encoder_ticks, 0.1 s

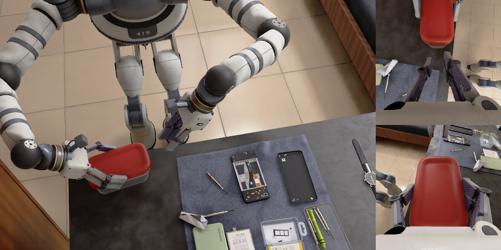R joints 105 40 104 64 131 77 -83, 537 -126 73, -4 80 -60, 99 13 11, 97. L joints 113 30 108 84 103 75 -29, 513 24 115, 8 -57 -82, -99 -14 0, 24. Torso joints 358. Camera 1072 2 1035, -54 7 -84, 17 98 -3
3247,2505,3234,2774,3534,2920,1105,97,3333,2393,3274,3003,3215,2905,1719,24,358

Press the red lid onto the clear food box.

3259,2481,3220,2738,3529,2947,1122,80,3333,2393,3274,3004,3215,2905,1719,24,359
